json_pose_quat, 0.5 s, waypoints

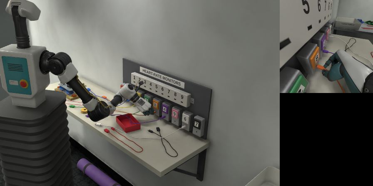R 388 -597 913, 43 -32 -84, -60 -80 0, 0, tips 14 36 124, 17 56 125, 7 44 65, -10 40 58, -21 40 53. Base. Camera -1326 -928 1829, 89 21 -41, 24 -97 1
{"arm": {"position": [0.388, -0.597, 0.913], "rotation": [0.087, 0.910, -0.305, 0.266], "gripper": 0.000, "thumb": [0.014, 0.036, 0.124], "index": [0.017, 0.056, 0.125], "middle": [0.007, 0.044, 0.065], "ring": [-0.010, 0.040, 0.058], "little": [-0.021, 0.040, 0.053]}, "base": [0.000, 0.000, 0.000]}

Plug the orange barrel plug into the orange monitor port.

{"arm": {"position": [0.393, -0.598, 0.912], "rotation": [0.104, 0.891, -0.337, 0.285], "thumb": [0.019, 0.066, 0.109], "index": [0.022, 0.025, 0.109], "middle": [0.007, 0.045, 0.063], "ring": [-0.011, 0.042, 0.056]}, "base": [0.000, 0.000, 0.001]}
